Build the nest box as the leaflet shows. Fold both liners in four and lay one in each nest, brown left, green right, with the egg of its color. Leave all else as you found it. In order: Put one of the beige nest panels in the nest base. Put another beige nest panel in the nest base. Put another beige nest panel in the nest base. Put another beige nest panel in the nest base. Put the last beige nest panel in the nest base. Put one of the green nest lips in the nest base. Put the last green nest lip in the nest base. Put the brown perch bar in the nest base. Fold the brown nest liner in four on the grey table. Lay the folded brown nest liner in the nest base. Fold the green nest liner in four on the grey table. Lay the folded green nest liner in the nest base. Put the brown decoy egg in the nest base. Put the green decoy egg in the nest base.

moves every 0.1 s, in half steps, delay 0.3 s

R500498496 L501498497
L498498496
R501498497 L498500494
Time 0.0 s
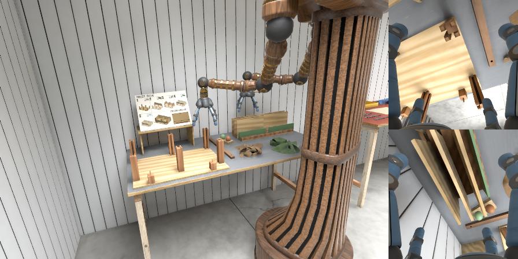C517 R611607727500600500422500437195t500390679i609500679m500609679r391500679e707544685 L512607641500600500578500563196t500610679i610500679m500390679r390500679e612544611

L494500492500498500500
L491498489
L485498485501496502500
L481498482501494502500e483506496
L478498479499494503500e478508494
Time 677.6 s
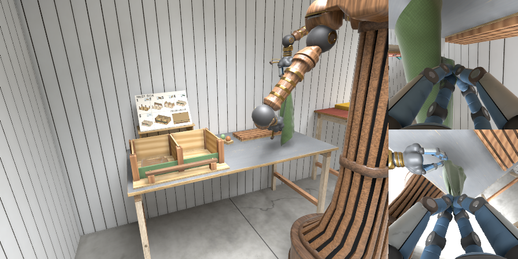C517 R666547657500600500596500529002t500489682i508502679m501511684r490497684e761433662 L654630652550542576425564514000t500511682i512500683m500495682r485503675e580569507

hold
hold
hold
hold
hold
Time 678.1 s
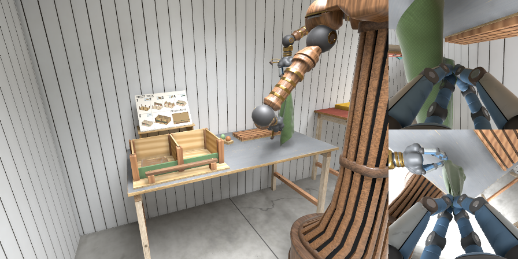C517 R666547657500600500596500529002t500489682i508502679m501511684r490497684e761433662 L654630652550542576425564514000t500511682i512500683m500495682r485503675e580569507

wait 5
L502500499
R504496500 L500498500499500503500
R507496501503498501500e507510506 L496496500497502503500
R510496504e515516509 L491492499495502504500
R514498507503496501500e517520510 L485490500494502507500
R517498510504492500500e522520510 L479486502493502509500
R521496513505490502500e524520510 L476480504491504510500
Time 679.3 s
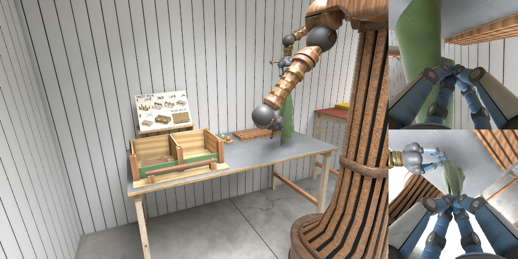C517 R666547658500600501595500530002t500489682i508502679m501511684r490497684e762434662 L653630652550544575424563514000t500511682i512500683m500495682r485503675e579569507

R523496514505490502500e528520510 L473478503489504511500
R523498514507490501500e528522510 L471476504488504514500
R524498516507488501500e527522508 L471474504488506514500i448500456
R522498517506488500500e527522508 L472470505491506515500
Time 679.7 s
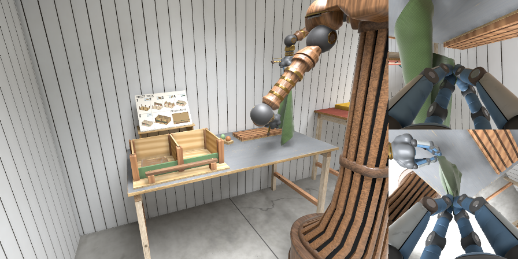C517 R669546661499600504593500536002t500489681i508502679m501511684r490497684e767437664 L647627653548551571420559512000t500511682i512500683m500495682r486503675e578568507

R522498517506490500500e525522507 L474468505491506515500e468472531
R524500516506490500500e526522506 L476468504491504515500e466470534
R524498516507488501500e529522507 L476464506491504515500e469470535
R523498514507488501500e526524506 L479464507491506515500
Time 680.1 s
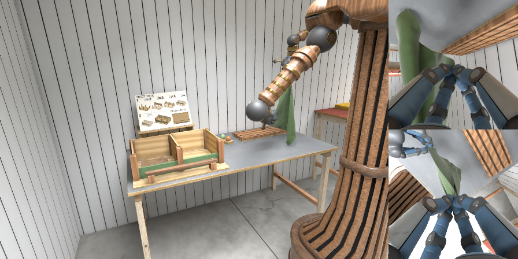C517 R674546665498600509590498544002t500489682i508501679m501511684r490497684e773441665 L640621654545561565415551510000t500511682i512500683m500495682r486503675e572563511

R524498516506490500500e526524506 L481464506491506515500
R522500517506490500500e526526506 L481462506493506514500
R524500516506488500500e526522504 L479460507494506516500
R523500514506488500500e524514501 L483462507494506516500
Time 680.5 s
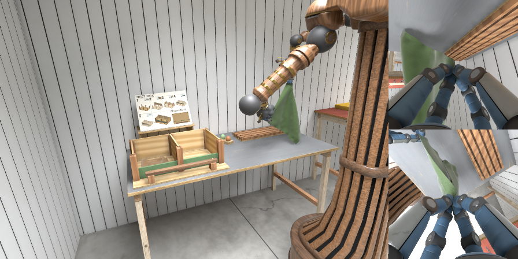C517 R678546669496599514586496551002t500489682i508501679m501511684r490497684e780445666 L635614655540570559410542511000t500511682i512500683m500495682r486503675e565557517

R523502514506490500500 L485462506494506516500
R522504517508490499500e520512500 L485462506494506516500
R522504517508488499500e528524504 L486462508494506516500
R524508516506488500500e528538505 L489464509494506518500
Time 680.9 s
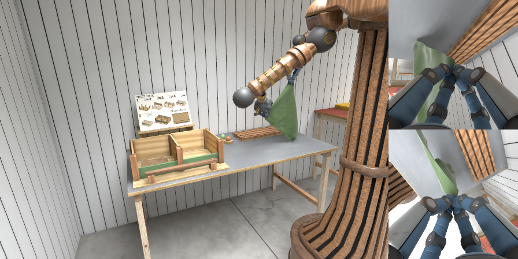C517 R683547673495598518581494558002t500489682i508501679m501511684r490497684e786449667 L630606656534578553406533513000t500511682i512500683m500495682r486503675e559549525

R524510516506490500500e528530504 L491464508494506518500
R524514516508490499500 L491466510494508518500
R521514515508490499500 L492470508496508517500
R514508507 L495482504498504510500
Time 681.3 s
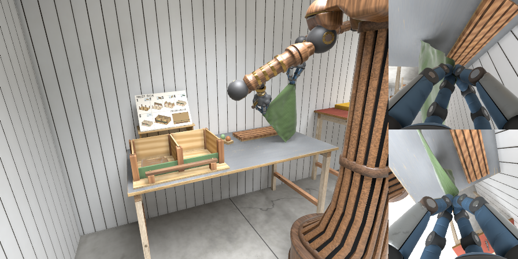C517 R687549677493597522576491564002t500489682i508501679m501511684r490497684e792454667 L626599658526584548404521516000t500511682i512500683m500495682r486503675e554540534

R507500501502498499500
L501498497
hold
R503498497
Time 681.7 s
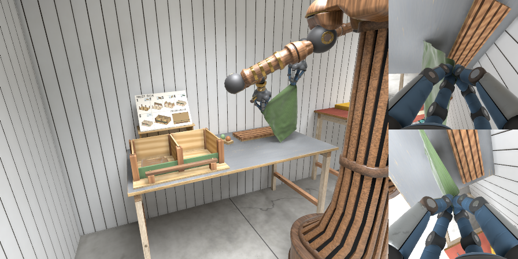C517 R690551680492596526573488568002t500489682i508501679m501511684r490497684e796456667 L625594660521587545403513519000t500511682i512500683m500495682r486503675e551532542

hold
R510506504502496499500 L499488503499502507500
R518514512506492500500 L497476508497506514500
R524520516508490499500 L500470511496508517500
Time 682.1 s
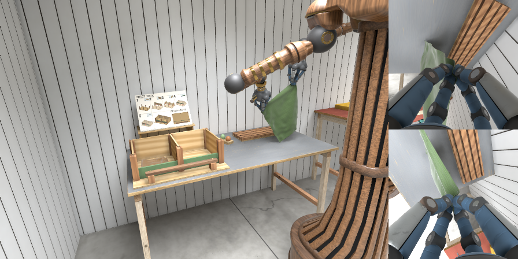C517 R690551680493596526572487568002t500489682i508501679m501511684r490497684e796456667 L625594660521587545403513519000t500511682i512500683m500495682r486503675e551532542

R525522518508488499500 L502470510497508519500
R525522518508488499500 L503470512499508518500
R524524516507490497500e516506497 L503470512499508518500
R523526514507490497500e514510498 L505472511497508519500
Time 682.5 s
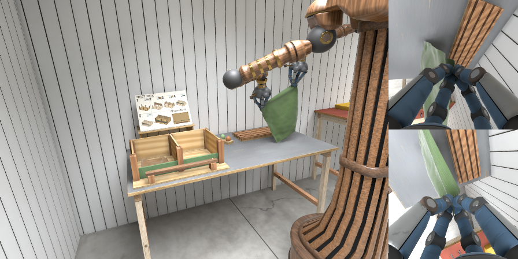C517 R693555683492595529568484572002t500489682i508501679m501511684r490497684e799457666 L624589662514590542403504523000t500511682i512500683m500495682r486503675e550526548

R522526517508490499500e516514497 L507472512499508518500
R525528518508490499500e516514497 L508472514499508518500
R524530516507488497500e513516499 L510474513499510518500
R524532516507490497500e515518500 L514476513499510518500
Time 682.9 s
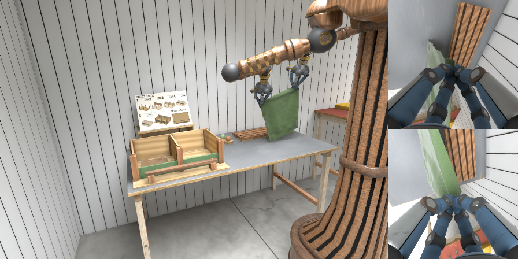C517 R697560687490594533562480576002t500489682i508501679m501511684r490497684e803459666 L624583665504591540405492529000t500511682i512500683m500495682r485503675e550518559

R524532516507490497500e511518500 L514476513501508517500
R521528515507490497500e511516500 L514478512500508515500
R521526513507492497500e511516500 L513480510499508513500
R515520511506494498500e509514501 L510484509500506511500
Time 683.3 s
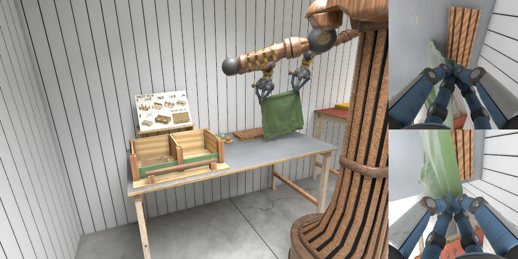C517 R702567691489592537555475579002t500489682i508501679m501511684r490497684e806463665 L626578668495592540409480536000t500511682i512500682m500494682r485503675e551510569

R511514506504496498500e503510501 L506488504501504508500
R508508503504498498500 L504494500
L501498497501502502500
hold
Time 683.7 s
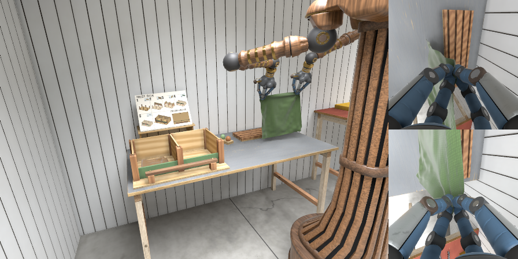C517 R705573694488591540550471582002t500489682i508501679m501511684r490497684e809466664 L629574671488591540413471540000t500511682i512500682m500494682r485503675e555503579

L497498497
R504500500
R504500500
hold
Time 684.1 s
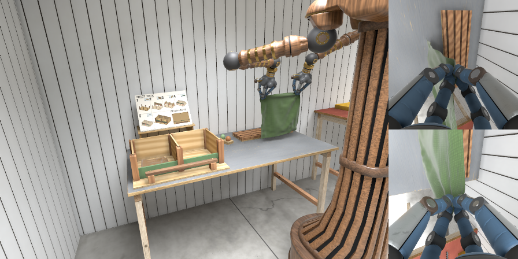C517 R705573695487590541549470582002t500489681i508501679m501511684r490497684e809466664 L629573671488590541414470541000t500511682i512500683m500494682r485503675e555503579

hold
L498500496
hold
hold
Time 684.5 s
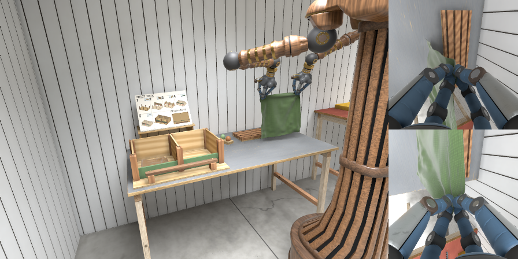C517 R705573695487590541549470582002t500489681i508501679m501511684r490497684e809466664 L629573671488590541414470541000t500511682i512500682m500494682r485503675e555503579

hold
hold
hold
hold
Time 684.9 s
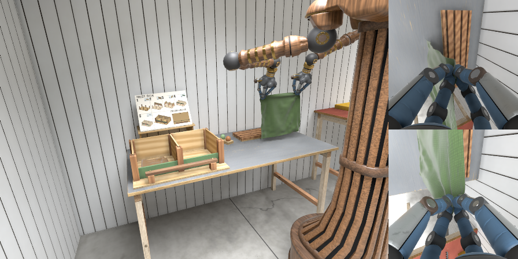C517 R705573695487590541549470582002t500489681i508501679m501511684r490497684e809466664 L629573671488590541414470541000t500511682i512500682m500494682r485503675e555503579

hold
hold
hold
hold
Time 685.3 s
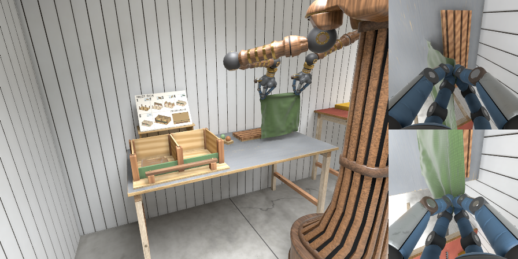C517 R705573695487590541549470582002t500489681i508501679m501511684r490497684e809466664 L629573671488590541414470541000t500511682i512500682m500494682r485503675e555503579

hold
hold
hold
hold
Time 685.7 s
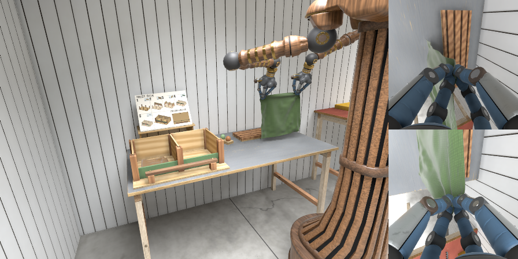C517 R705573695487590541549470582002t500489681i508501679m501511684r490497684e809466664 L629573671488590541414470541000t500511682i512500682m500494682r485503675e555503579

B496504500
B490509500
B484515500
B478520500
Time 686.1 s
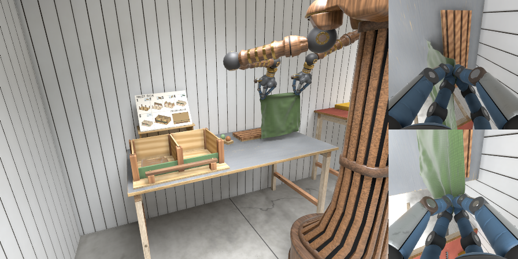C517 R705573695487590541549470582002t500489681i508501679m501511684r490497684e809466664 L629573671488590541414470541000t500511682i512500682m500494682r485503675e555503579

B472526500
B467531500
L496498495500500500500 B463535499
B459538499
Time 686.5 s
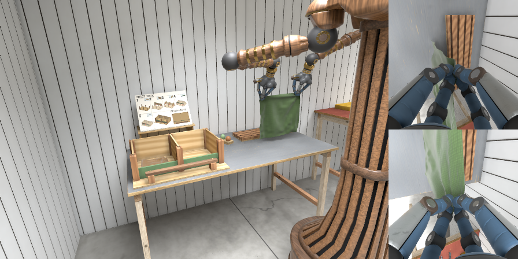C517 R701574685487590541549470582002t500489681i508501679m501511684r490497684e806466656 L625573662488591541414470541000t500511682i512500682m500494682r485503675e551503571

B456540500
B453543500
B450545500
B449547499
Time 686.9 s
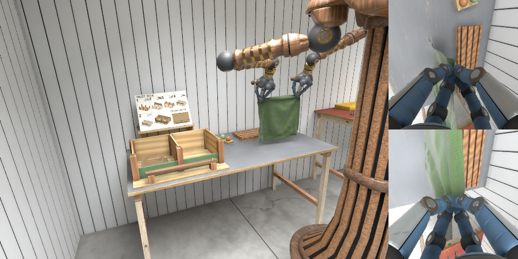C517 R692573664488590541549470582002t500489681i508501679m501511684r490497684e797466636 L615573641488591541414470541000t500511682i512500682m500494682r485503675e542503552

B449548500
B449548500
B449546500
B451545499
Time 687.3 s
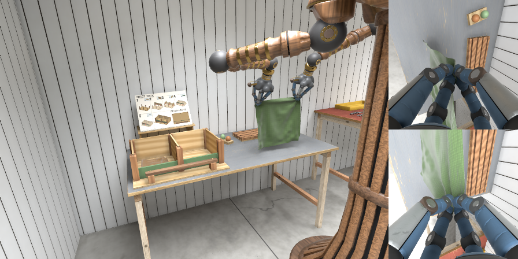C517 R678573633488590541550470581002t500489681i508501679m501511684r490497684e781466603 L601573610488591541414470541000t500511682i512500682m500494682r485503675e527503519

B454543499
B457540500
B460536500
B465533500
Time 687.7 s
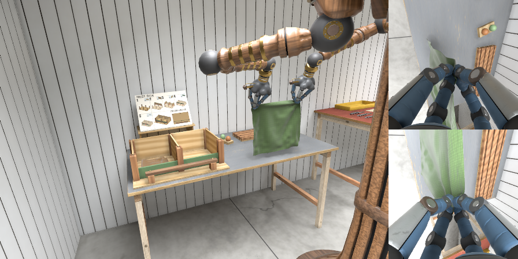C517 R667573610488590541550470581002t500489681i508501679m501511684r490497684e772466582 L590573587488591541414470541000t500511682i512500682m500494682r485503675e517503498

B470529500
B474524500
B480518499
B486512500
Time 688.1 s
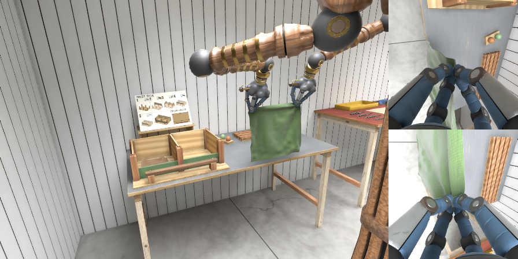C517 R657573589488590541550470581002t500489681i508501679m501511684r490497684e762466560 L580573566488590541414470541000t500511682i512500682m500494682r485503675e507503477

B492507500
hold
hold
hold
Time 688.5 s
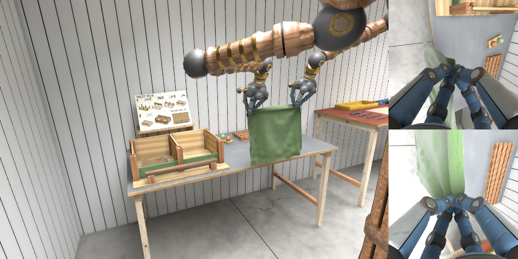C517 R652573579488590541550470581002t500489681i508501679m501511684r490497684e756466548 L576573556488590541414470541000t500511682i512500682m500494682r485503675e502503465

hold
hold
L497498493
hold
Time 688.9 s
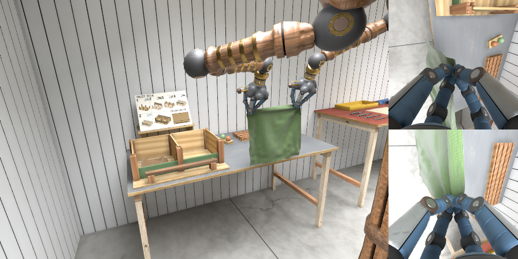C517 R653574580488590541550470581002t500489681i508501679m501511684r490497684e756466548 L576574557488591541414470542000t500511682i512500682m500494682r485503675e502503465

hold
hold
R502498499 L502498499
R501498497 L501498497
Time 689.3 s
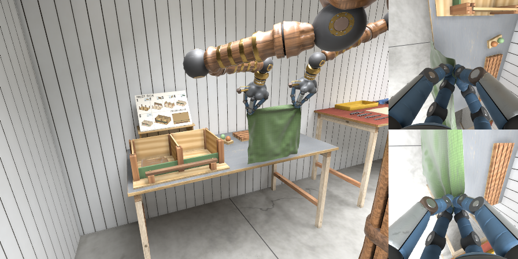C517 R653573579488590541550470581002t500489681i508501679m501511684r490497684e756466548 L576573556488591541414470541000t500511682i512500682m500494682r485503675e502503465

hold
hold
hold
hold
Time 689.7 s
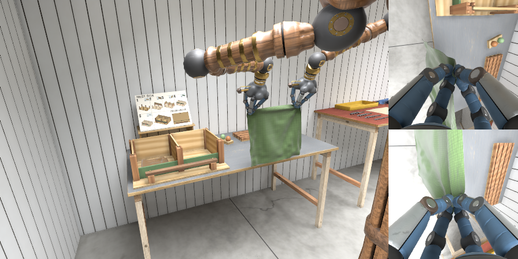C517 R653573579488590541550470581002t500489681i508501679m501511684r490497684e756466548 L576573556488591541414470541000t500511682i512500682m500494682r485503675e502503465

hold
hold
hold
hold
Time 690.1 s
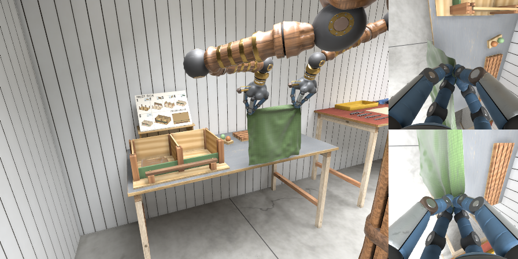C517 R652573579488590541550470581002t500489681i508501679m501511684r490497684e756466548 L576573556488591541414470541000t500511682i512500682m500494682r485503675e502503465

hold
hold
hold
hold
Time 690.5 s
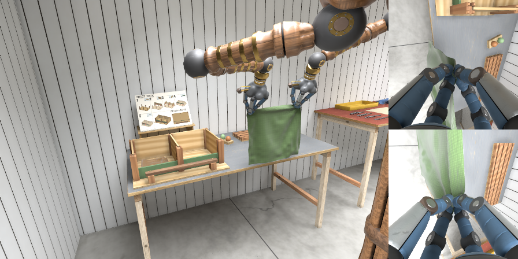C517 R653573579488590541550470581002t500489681i508501679m501511684r490497684e756466548 L576573556488591541414470541000t500511682i512500682m500494682r485503675e502503465

hold
hold
hold
hold
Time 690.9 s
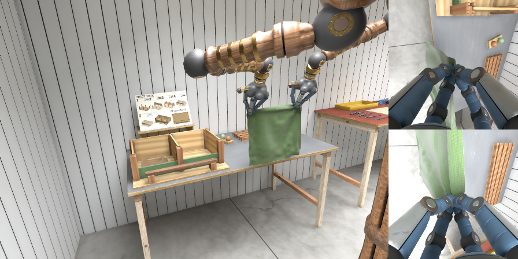C517 R652573579488590541550470581002t500489681i508501679m501511684r490497684e756466548 L576573556488591541414470541000t500511682i512500682m500494682r485503675e502503465

hold
hold
hold
hold
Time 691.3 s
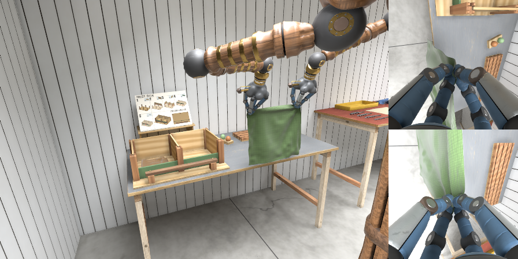C517 R652573579488590541550470581002t500489681i508501679m501511684r490497684e756466548 L576573556488591541414470541000t500511682i512500682m500494682r485503675e502503465

hold
hold
hold
hold
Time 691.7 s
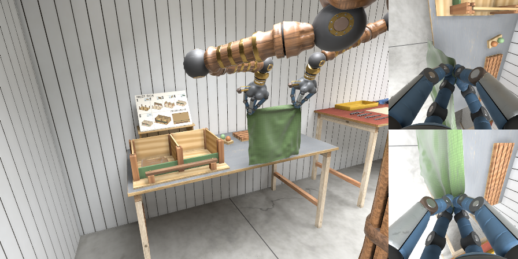C517 R653573579488590541550470581002t500489681i508501679m501511684r490497684e756466548 L576573556488591541414470541000t500511682i512500682m500494682r485503675e502503465

hold
hold
hold
hold
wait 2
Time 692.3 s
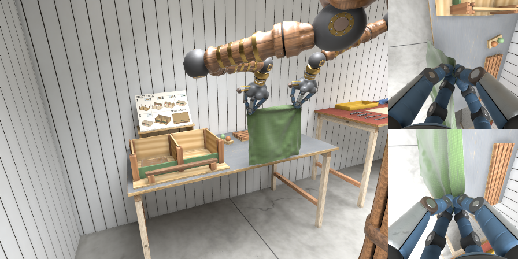C517 R653573579488590541550470581002t500489681i508501679m501511684r490497684e756466548 L576573556488591541414470541000t500511682i512500682m500494682r485503675e502503465

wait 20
L498500496
R501502497 L498502496
R499508498 L498508496
R499514498 L497514497
R497522497 L494524496
R494530496 L493532494
R494536496e485528511 L493538494
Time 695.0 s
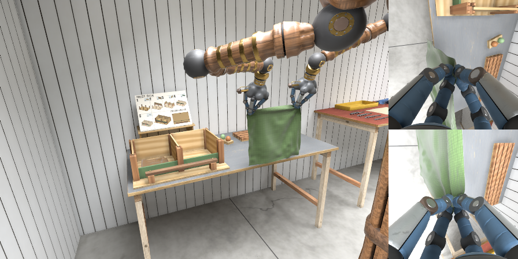C517 R652574579488590541550470581002t500489681i508501679m501511684r490497684e756467548 L576574556488591541414470541000t500511682i512500682m500494682r486503675e502503465

R494538496500498500500e482526510 L492540497
R493542494e482532510 L493544494
R491542495 L493544494500498500500
R491542495 L494540496
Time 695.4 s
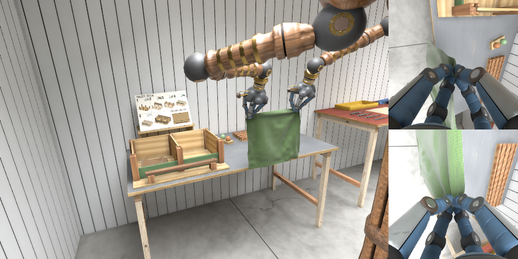C517 R651581579488590541550470581002t500489682i508501679m501511684r490497684e754472550 L575580556488591541414470541000t500511682i512500682m500494682r486503675e502507463

R492540497 L493538499
R493538499e483532507 L493532503
R493534503e482524508 L492524512
R491526508 L491514519
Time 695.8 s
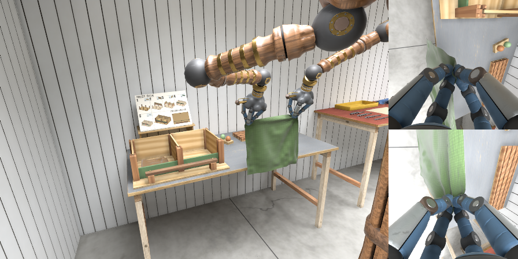C517 R649591578488591540549470582002t500489681i508501679m501511684r490497684e751482552 L573591556487591540414470541000t500511682i512500682m500494682r486503675e502513461

R492518517 L490508524
R492510523 L492504527
R492504527e483502505 L493502529
R491502530e481498506 L489500531
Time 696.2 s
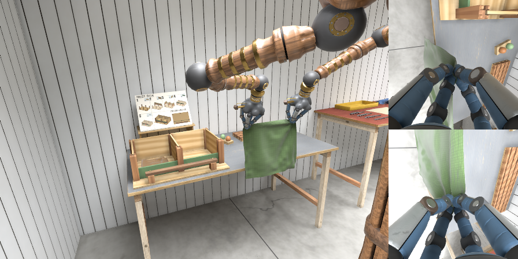C517 R647598579488591541549470582002t500489681i508501679m501511684r490497684e748486553 L571596559487591540414470541000t500511682i512500682m500494682r486503675e503515462

R489500531 L489500531
R491500530 L492500532
R492500532 L492498532
R492500532e484504504 L489500531
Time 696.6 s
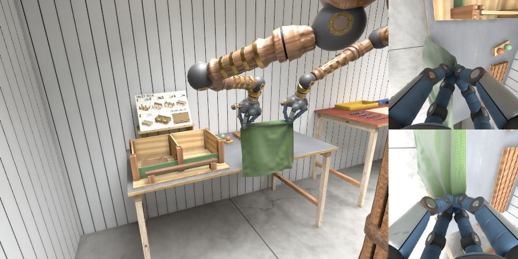C517 R645600586488591541549470582002t500489681i508501679m501511684r490497684e745486554 L569597566487591540414470541000t500511682i512500682m500494682r486503675e505515465

R490500533e483498505 L491500530
R490500533 L491500530
R492500532 L491502530
R491502530 L491506530
